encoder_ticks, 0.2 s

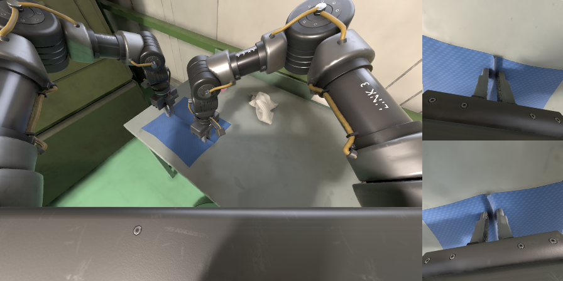R joints 102 -5 -111 98 -67 9 141, 448 21 13, 0 0 -100, -78 63 0, 16. L joints 104 18 -124 84 -62 16 28, 589 197 13, 0 0 -100, 78 -62 0, 16. Torso joints 633. Base. Head 0 58. Camera 118 0 514, 53 0 -85, 0 -100 0
3207,1992,785,3162,1290,2147,3658,16,3233,2248,639,3002,1342,2233,2362,16,633,0,0,2048,2048,2707

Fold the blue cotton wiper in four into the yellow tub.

3203,1991,781,3156,1292,2146,3653,12,3228,2247,636,2998,1346,2231,2355,13,633,0,0,2048,2048,2707
